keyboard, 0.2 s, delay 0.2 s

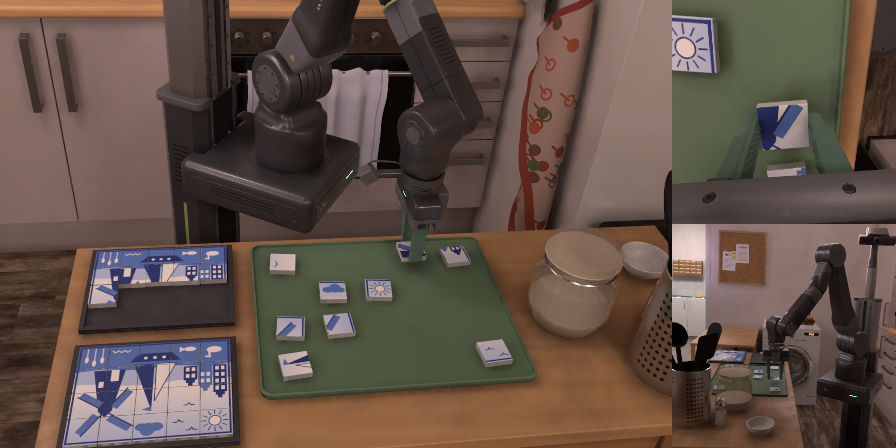R 171 785 989, 0 100 0, -18 0 98, 41. Base. Camera 825, 3 60 80, 100 -6 0

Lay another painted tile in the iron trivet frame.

> a46 r4 s14 e10 x5
